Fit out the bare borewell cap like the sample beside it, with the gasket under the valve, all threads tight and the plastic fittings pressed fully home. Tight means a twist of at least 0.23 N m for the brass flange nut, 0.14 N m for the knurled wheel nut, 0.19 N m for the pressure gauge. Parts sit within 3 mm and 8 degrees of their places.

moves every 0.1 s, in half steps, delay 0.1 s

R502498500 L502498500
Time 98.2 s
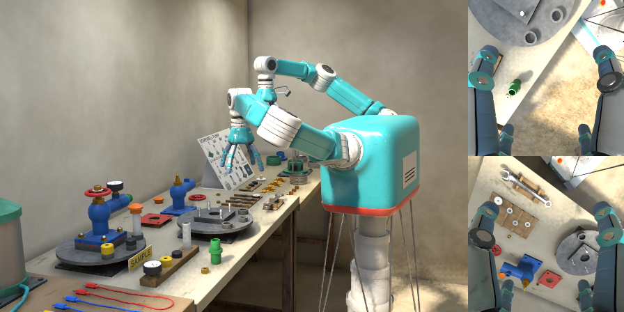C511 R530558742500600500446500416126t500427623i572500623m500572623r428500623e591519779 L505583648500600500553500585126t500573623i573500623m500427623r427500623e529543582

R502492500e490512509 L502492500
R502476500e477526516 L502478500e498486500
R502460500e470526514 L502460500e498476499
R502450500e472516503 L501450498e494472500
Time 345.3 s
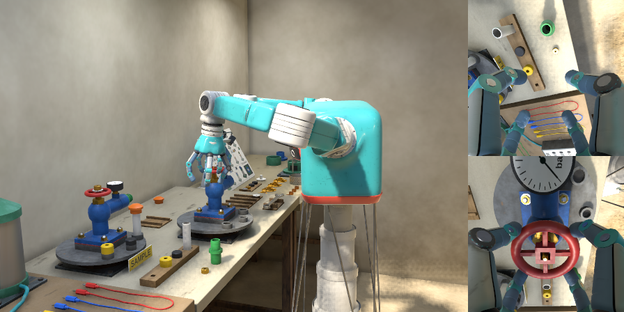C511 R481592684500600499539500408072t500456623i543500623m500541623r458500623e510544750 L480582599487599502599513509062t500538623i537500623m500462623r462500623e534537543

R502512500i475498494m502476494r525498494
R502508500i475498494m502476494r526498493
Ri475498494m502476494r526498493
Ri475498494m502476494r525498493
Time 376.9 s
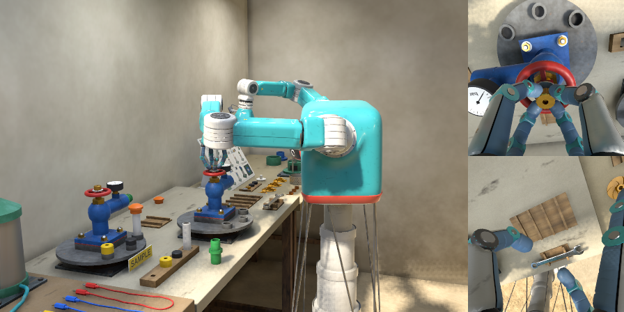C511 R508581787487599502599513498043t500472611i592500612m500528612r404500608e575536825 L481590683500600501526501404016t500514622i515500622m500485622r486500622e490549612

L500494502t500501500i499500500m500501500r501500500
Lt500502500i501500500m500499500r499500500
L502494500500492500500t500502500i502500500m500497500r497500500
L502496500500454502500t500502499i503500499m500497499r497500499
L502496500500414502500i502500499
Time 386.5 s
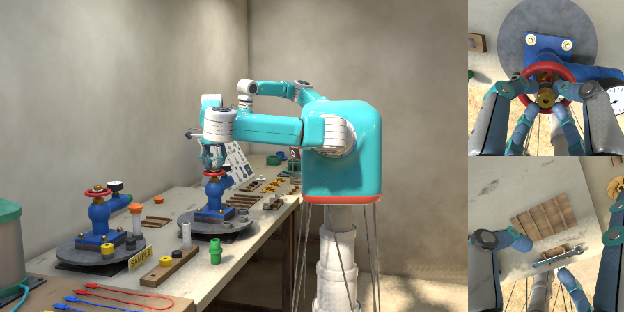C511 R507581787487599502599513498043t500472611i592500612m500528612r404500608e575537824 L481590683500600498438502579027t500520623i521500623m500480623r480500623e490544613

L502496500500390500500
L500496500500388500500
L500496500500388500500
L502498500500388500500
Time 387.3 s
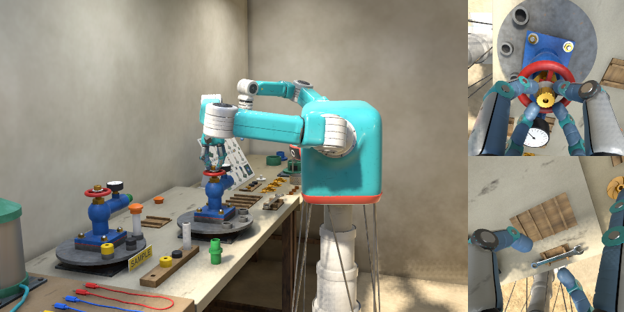C511 R507581787487599502599513498043t500472611i592500612m500528612r404500608e575536824 L481590683501600500427501432027t500520623i521500623m500480623r480500623e490541612

L502498500500396500500
L502498500500434500500
L502498500500474500500
hold
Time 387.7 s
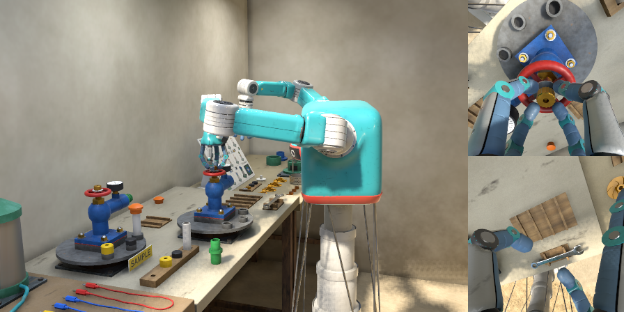C511 R507581787487599502599513498043t500472611i592500612m500528612r404500608e575537824 L481590683501600500478501403027t500520623i521500623m500480623r480500623e491540612

hold
L501498498500502500500t500495500i497500500m500504500r505500500
Lt500494500i496500500
L502496500i496500500m500505500r505500500
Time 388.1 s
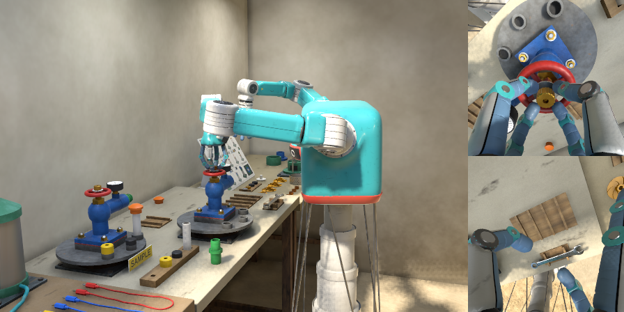C511 R507581787487599502599513498043t500472611i592500612m500528612r404500608e575537824 L481590683501600500478501402024t500518623i520500623m500481623r481500624e491540612

L502496501500508500500i496500500m500504500
L502496501500546500500t500497498i496500498m500504498r506500497
L502498500500586500500t500492495i490500495m500510494r512500493
L500498500500606500500t500488494i486500493m500514492r517500491
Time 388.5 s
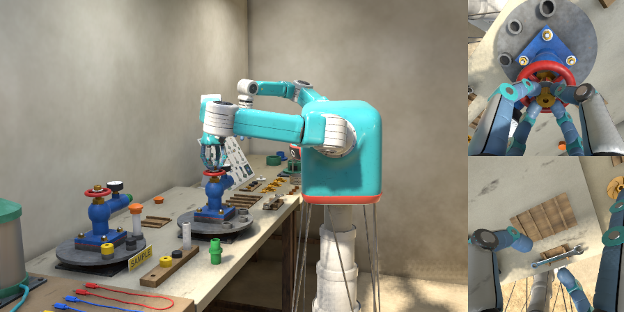C511 R507581787487599502599513498043t500472611i592500612m500528612r404500608e575537824 L481590683501600500448501415018t500515623i516500622m500484623r485500623e490540612

L502496500500612500500t500489494i487500493m500515492
L502496500500612500500i487500493r516500492
L502496500500612500500t500489494i487500493m500515492
L502496500500612500500
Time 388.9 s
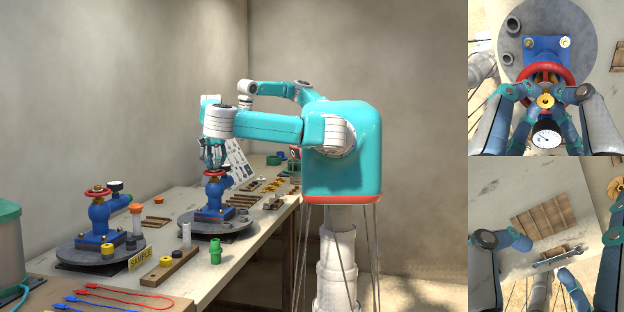C511 R507581787487599502599513498043t500472611i592500612m500528612r404500608e575537824 L481590683501600499404501471016t500514622i515500622m500485622r485500623e490542612

L502496500500612500500
L502496500500612500500
L502496500500610500500
L502496500500612500500
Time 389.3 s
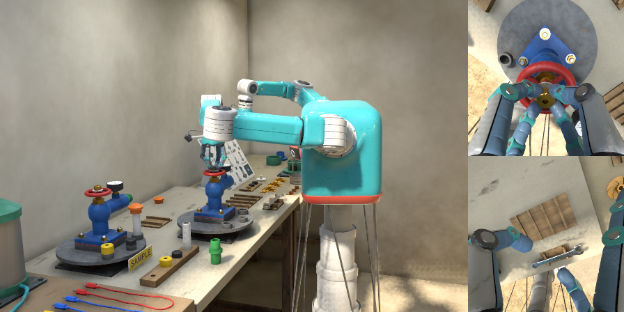C511 R507581787487599502599513498043t500472611i592500612m500528612r404500608e575536824 L481590683501600498413501550016t500514622i515500622m500485622r485500623e490543613

L502496500500612500500
L502496500500612500500
L501496498500612500500
L501496498500612500500
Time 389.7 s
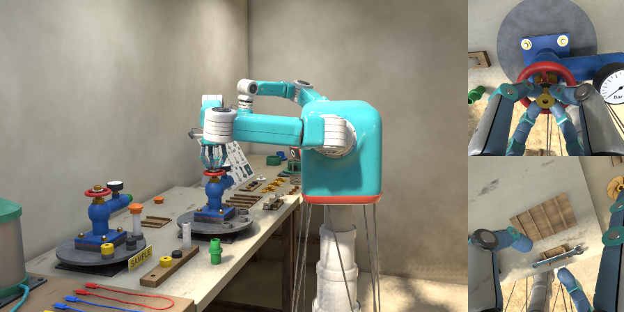C511 R507581787487599502599513498043t500472611i592500612m500528612r404500608e575537824 L481590683500600498479502598016t500514622i515500622m500485622r485500623e490545613

L501496498500610500500
L501496498498610500500t500487493i485500492m500517490r518500489
L501496498498612500500t500486492i483500490m500519489r521500488
L500496500500612500500t500484491i481500489m500521487r523500486
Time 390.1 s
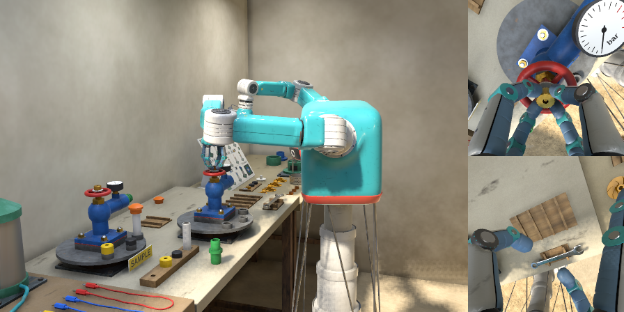C511 R507581787487599502599513498043t500472611i592500612m500528612r404500608e575537824 L481591683498600498557502582016t500514622i515500622m500485622r486500622e490546613

L500496498500612500500
L500496500500612500500
L500496500500612500500r522501487
L500496500500612500500
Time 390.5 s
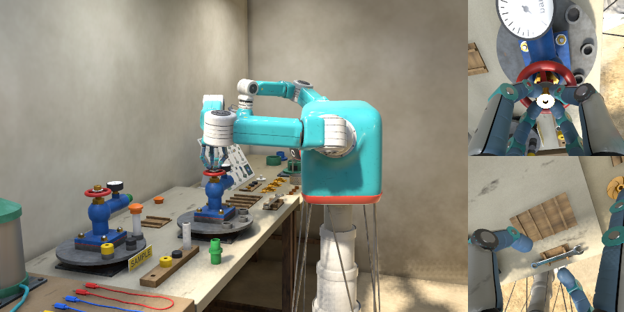C511 R508581787487599502599513498043t500472611i592500612m500528612r404500608e575537824 L481591683498600500599502513016t500514622i515500622m500485622r486500622e490547612

L500496500500612500500
L500496500500612500500
L500496500500612500500
L500496500500610500500
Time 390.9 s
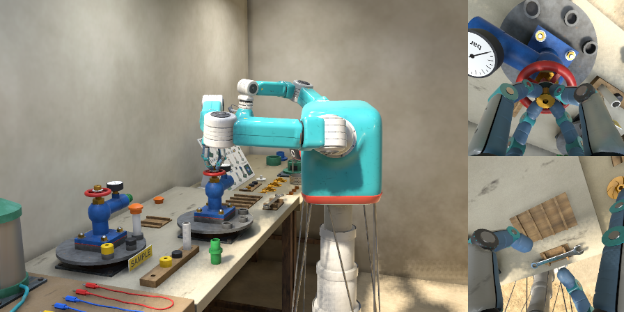C511 R507581787487599502599513498043t500472611i592500612m500528612r404500608e575537824 L481591683499600501577501436016t500514622i515500622m500485622r486500622e490548612

L500496500498604500500
L502496500498566500500
L502494500500524500500t500487492i484501491m500518490r519501489
Lt500489494i488501494m500514493r515501492
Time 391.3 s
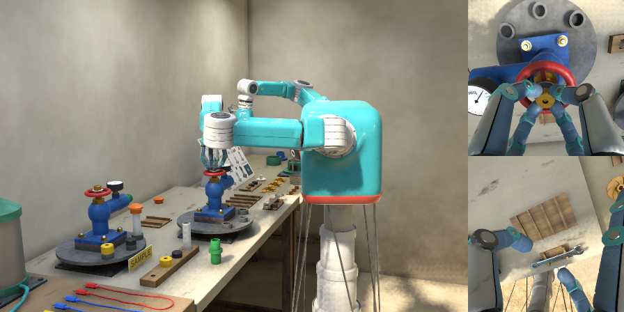C511 R507581787487599502599513498043t500472611i592500612m500528612r404500608e575537824 L481591683500600500527501404016t500514622i515500622m500485622r486500622e490548612

Li488501494r515501492
L502496500500500500500i487501494r515501492
Li487501493m500515492r516501491
Lt500494497i493501497m500508496r508501496
Lt500501500i499500500m500501500r501500500
Lt500502500i501500500m500499500r499500500
Lt500503500i503500500m500497500r497500500
L502496500500474500500m500497500
L502496500500432500500t500502500i502500500
